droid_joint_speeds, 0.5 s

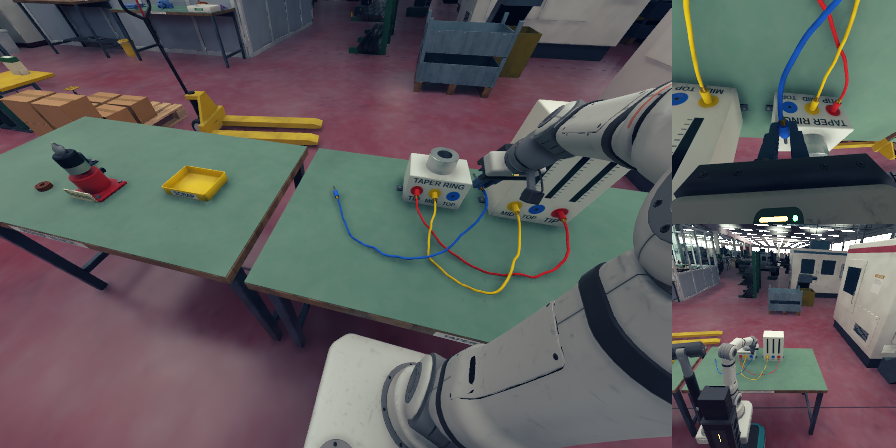R joints 16 0 114 22 42 -43, 540 -78 938, 47 13 -87, -25 97 1, 14. Torso joints 280. Base. Camera -1 170 1308, 63 17 -76, 26 -97 0

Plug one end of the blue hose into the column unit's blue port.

[0.48, 0.15, -0.01, 0.15, -0.04, -0.36, 1.00, 0.000, 0.000, 0.000, 0.000]
